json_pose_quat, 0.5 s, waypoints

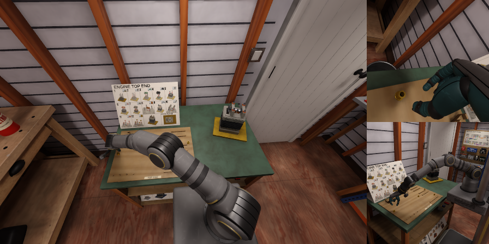R 426 510 60, 0 0 -100, 81 58 0, 13, tips 12 22 105, 13 57 105, 6 36 62. Base. Camera 17 155 746, 65 -4 -76, -6 -100 0
{"arm": {"position": [0.426, 0.510, 0.060], "rotation": [0.001, 0.456, 0.890, -0.002], "gripper": 0.013, "thumb": [0.012, 0.022, 0.105], "index": [0.013, 0.057, 0.105], "middle": [0.006, 0.036, 0.062]}, "base": [0.000, 0.000, 0.000]}

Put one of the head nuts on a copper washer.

{"arm": {"position": [0.415, 0.526, 0.028], "rotation": [-0.002, 0.444, 0.896, -0.001], "gripper": 0.012, "thumb": [0.012, 0.022, 0.104], "middle": [0.005, 0.036, 0.062]}}
